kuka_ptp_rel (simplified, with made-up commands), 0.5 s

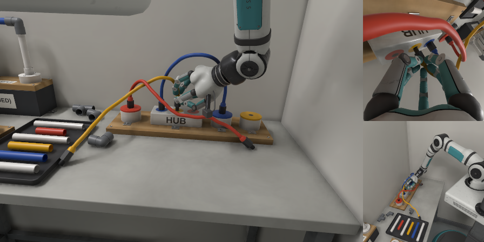R joints 8 70 85 79 59 -147, 657 133 108, 18 82 -54, 16 52 84, 18, tips 0 -16 146, 15 -5 146, 9 15 147, -10 15 147, -15 -5 146. Torso joints 891. Base. Camera 42 -190 321, 82 42 -39, 47 -88 4

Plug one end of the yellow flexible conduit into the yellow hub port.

PTP_REL {A1 0.04, A2 -1.11, A3 0.86, A4 -0.16, A5 0.07, A6 0.23}
GRIP(15.6)
SET_middle({middle_x 0.0, middle_y -1.6, middle_z -0.1})
